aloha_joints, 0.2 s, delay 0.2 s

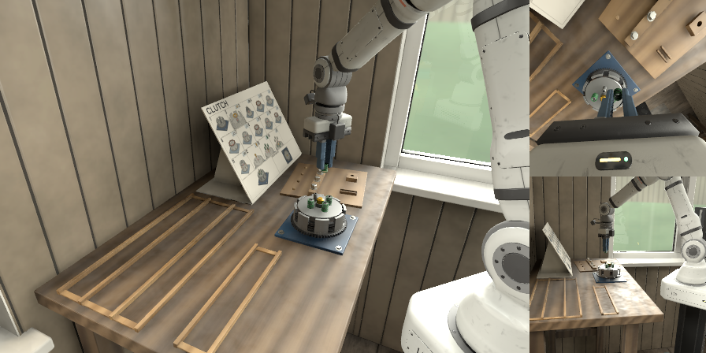R joints 83 20 108 -1 52 -2, 120 -483 155, -1 0 -100, -99 -17 1, 15. Torso joints 504. Base. Camera 540 220 507, -31 -84 -44, -94 34 1
[1.443, 0.346, 1.889, -0.012, 0.903, -0.035, 0.14, 0.504, 0.000, 0.000, 0.000]

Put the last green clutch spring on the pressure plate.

[1.366, 0.338, 1.977, -0.006, 0.825, 0.129, 0.00, 0.504, 0.000, 0.000, 0.000]
